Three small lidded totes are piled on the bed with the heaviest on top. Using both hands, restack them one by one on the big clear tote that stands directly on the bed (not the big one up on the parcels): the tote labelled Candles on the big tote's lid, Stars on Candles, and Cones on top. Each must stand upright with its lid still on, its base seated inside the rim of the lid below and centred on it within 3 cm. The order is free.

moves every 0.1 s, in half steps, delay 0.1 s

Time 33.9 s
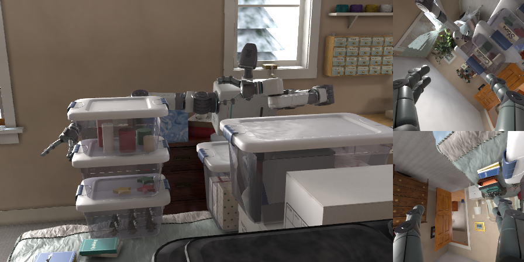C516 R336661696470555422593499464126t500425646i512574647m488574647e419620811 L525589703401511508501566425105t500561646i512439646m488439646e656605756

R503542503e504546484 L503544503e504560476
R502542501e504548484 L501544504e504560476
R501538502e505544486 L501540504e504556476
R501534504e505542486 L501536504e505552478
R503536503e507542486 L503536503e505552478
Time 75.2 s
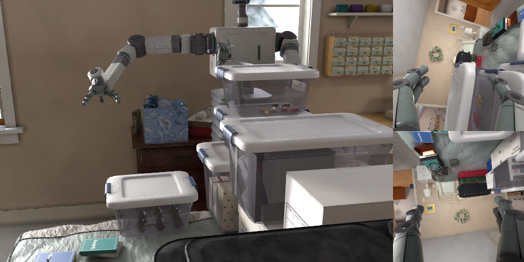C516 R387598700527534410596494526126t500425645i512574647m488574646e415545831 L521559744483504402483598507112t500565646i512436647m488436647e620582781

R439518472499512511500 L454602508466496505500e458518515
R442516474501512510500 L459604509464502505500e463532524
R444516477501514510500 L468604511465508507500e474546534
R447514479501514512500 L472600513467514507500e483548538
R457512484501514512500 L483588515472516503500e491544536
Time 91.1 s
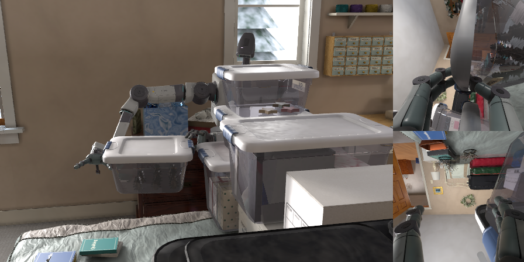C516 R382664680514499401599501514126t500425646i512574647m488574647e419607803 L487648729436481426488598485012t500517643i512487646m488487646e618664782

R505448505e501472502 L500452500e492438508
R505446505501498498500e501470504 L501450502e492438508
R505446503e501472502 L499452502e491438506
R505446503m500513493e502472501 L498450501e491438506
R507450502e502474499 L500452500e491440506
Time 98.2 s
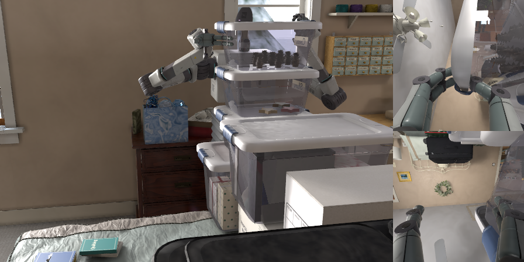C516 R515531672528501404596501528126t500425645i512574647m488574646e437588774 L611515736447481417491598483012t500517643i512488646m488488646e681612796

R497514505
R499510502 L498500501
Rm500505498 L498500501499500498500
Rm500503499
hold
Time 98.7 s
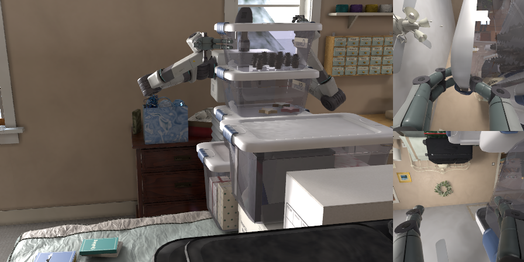C516 R514534673529500404596500529126t500425645i512574647m488577646e436589776 L611515736447480417491598482012t500517643i512487646m488488646e680613797

Rm500502499 Lt500482493
R499496504m500501499 Lt500491497i500511496m500510496
R496496507 Lt500501500i500500501m500500501
R492496510m500500499 Li500499500m500499500
R490498511m500498501 Lt500501500i500499500m500499500
R490498511m500497502 Lt500502500i500499499m500499499
R491496513 L501498502t500504500i500498499m500498499
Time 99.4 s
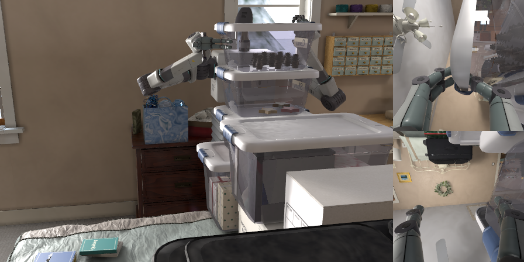C516 R513534674529500404596500529126t500425645i512574647m488577645e434589778 L611515736447481417492598483016t500518643i512485647m488485647e681613797

R493496514m500498501 Lt500513501i500487499m500486499
R493496512 Lt500522502i500480500m500480500
R493496512 L503498503t500529501i500479500m500479500
R491496513 Lt500532499i500481500m500481500
L503496503t500528498i500483500m500482500
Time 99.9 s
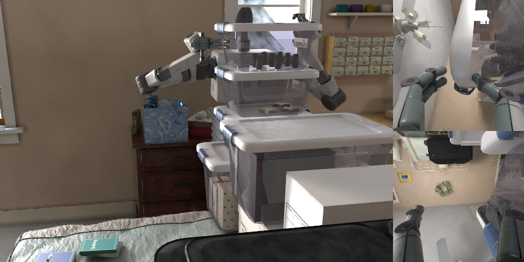C516 R511534676529500404596500529126t500425645i512574647m488574647e432588781 L612516735447481418492598483062t500544645i512465646m488465646e681613797

R498498507 L503496505t500514500i500483500m500482500
L510498506500502500500t500508501i500483500m500483500
R501496504 L515498509500504500500t500501502i500488500m500488500
R494496508 L528496511500506500500t500498501
R484496517 L539496517500510500500
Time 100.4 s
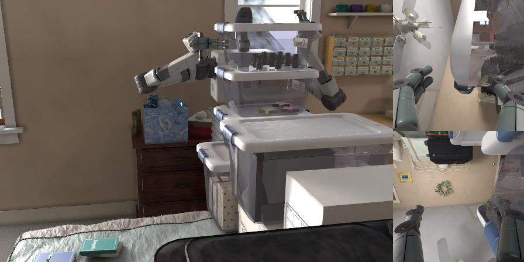C516 R510534677529500404596500529126t500425645i512574647m488574647e431587782 L613516736445481419492598483107t500565645i512441647m488441647e683614799

R464496530 L553498521498512501500t500498500
R446494545 L560498526498512501500t500499500
R437496552 L560496524500512500500
R438496549 L556496523500512500500
R441498544 L551498522500510500500e506510521
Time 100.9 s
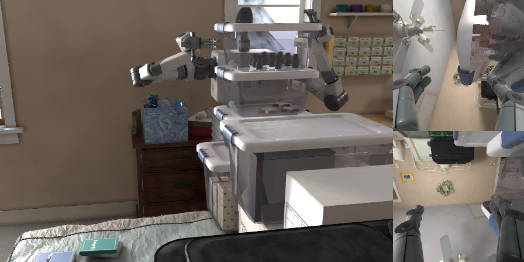C516 R498533686529500404596500529126t500425645i512574647m488574647e419574805 L627515741437481425490598483105t500562646i512440647m488439647e689616809

R439498543 L553498521500510500500
R436498541 L553498519500510500500
R438498539 L549498520500508500500
R456498528 L533498516500506500500
R479498514
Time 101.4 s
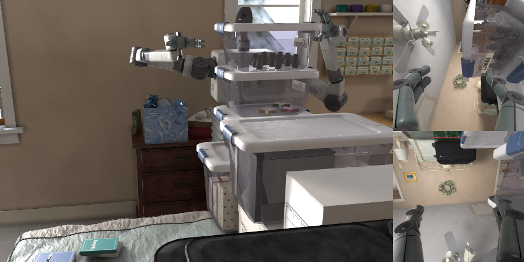C516 R482534696529500404596500529126t500425645i512574647m488574647e418556832 L639515746431480430488598484105t500562646i512440647m488439647e690619813

L502498501
hold
hold
L502496506
hold
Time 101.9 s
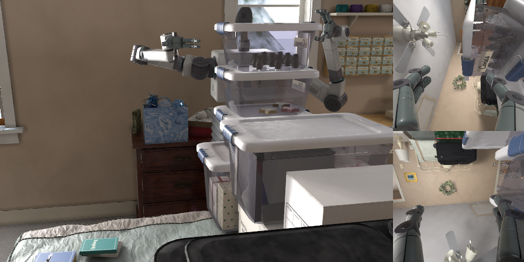C516 R481534696529500404596500529126t500425645i512574647m488574647e418556833 L640516746431481431489598484105t500562646i512440647m488439647e690619813

L502496508
L502496508
hold
hold
hold
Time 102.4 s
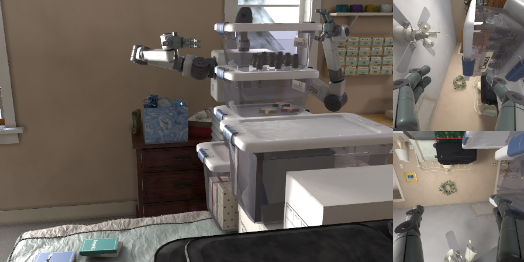C516 R481534696529500404596500529126t500425645i512574647m488574647e418556833 L640515747431481430489598484105t500562646i512440647m488439647e690619813

hold
hold
hold
hold
hold
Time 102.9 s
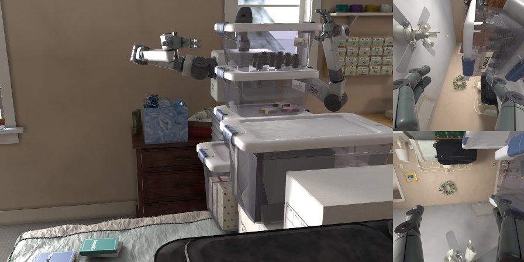C516 R481534696529500404596500529126t500425645i512574647m488574647e418556833 L640515747431481430489598484105t500562646i512440647m488439647e690619813

hold
hold
hold
hold
hold
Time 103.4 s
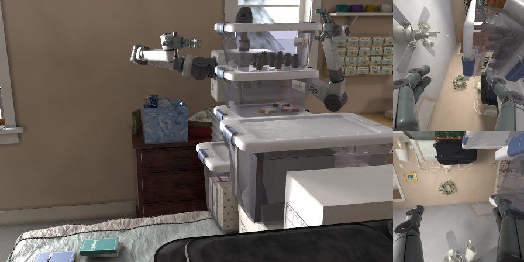C516 R481534696529500404596500529126t500425645i512574647m488574647e418556833 L640515747431481430489598484105t500562646i512440647m488439647e690619813

done
